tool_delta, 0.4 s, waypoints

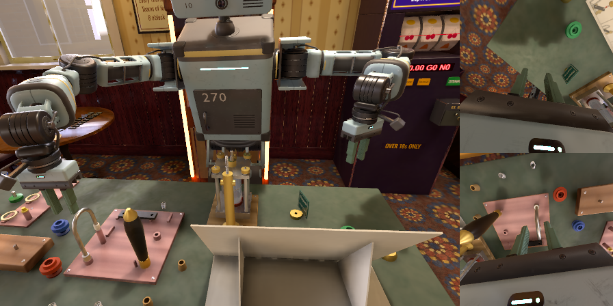R -418 381 464, 0 100 0, -100 0 3, 31. L 366 385 658, 0 100 0, -90 0 -43, 34. Base. Camera 1346, -2 47 88, 100 5 0

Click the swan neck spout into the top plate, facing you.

R497501600501499514500 L500500500500500500500
